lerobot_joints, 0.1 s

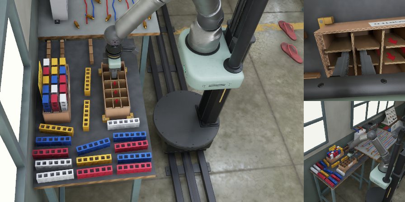R joints -42 30 -28 117 22 39 0, 467 145 887, 0 0 -100, 0 100 0, 20. Torso joints 507. Base. Camera 560 1130 2093, -16 -56 -81, -98 15 9
{"j1.pos": -41.9, "j2.pos": 29.9, "j3.pos": -28.0, "j4.pos": 116.6, "j5.pos": 22.0, "j6.pos": 38.5, "j7.pos": -0.3, "grip.pos": 18, "t1.pos": 506.8, "forward.pos": 0.0, "left.pos": 0.0, "turn_left.pos": 0.0}

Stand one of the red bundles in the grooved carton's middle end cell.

{"j1.pos": -42.3, "j2.pos": 29.0, "j3.pos": -28.5, "j4.pos": 116.3, "j5.pos": 21.3, "j6.pos": 39.6, "j7.pos": 0.3, "grip.pos": 18, "t1.pos": 507.0, "forward.pos": 0.0, "left.pos": -0.1, "turn_left.pos": 0.0}
